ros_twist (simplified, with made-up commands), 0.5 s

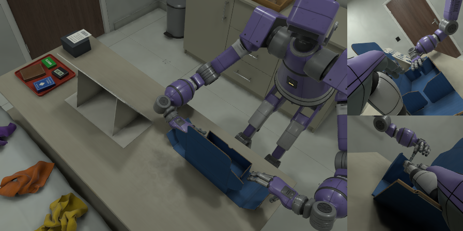R 508 -144 -10, 2 54 -84, 1 84 54, 30, tips 56 104 74, 27 143 97, 4 154 101, -18 145 97. L 519 213 108, 3 -55 -83, -4 83 -55, 96, tips 15 12 123, 21 -106 124, 4 -106 126, -13 -107 122. Base. Camera 1121 340 1121, -45 -45 -77, -73 69 3

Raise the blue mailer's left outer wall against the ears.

right_twist: {linear: {x: 0.000, y: 0.000, z: 0.000}, angular: {x: 0.00, y: 0.00, z: 0.00}}
right_gripper: {position: 0.015}
right_thumb: {thumb_x: 0.000, thumb_y: 0.000, thumb_z: 0.000}
right_index: {index_x: 0.000, index_y: 0.000, index_z: 0.000}
right_middle: {middle_x: 0.000, middle_y: 0.000, middle_z: 0.000}
right_ring: {ring_x: 0.000, ring_y: -0.003, ring_z: 0.002}
left_twist: {linear: {x: 0.003, y: -0.007, z: -0.043}, angular: {x: 0.00, y: 0.00, z: -0.01}}
left_gripper: {position: 0.096}
left_thumb: {thumb_x: 0.000, thumb_y: 0.000, thumb_z: 0.000}
left_index: {index_x: 0.000, index_y: 0.000, index_z: 0.000}
left_middle: {middle_x: 0.000, middle_y: 0.000, middle_z: 0.000}
left_ring: {ring_x: 0.000, ring_y: 0.000, ring_z: 0.000}
cmd_vel: {linear: {x: 0.000, y: 0.000}, angular: {z: 0.000}}
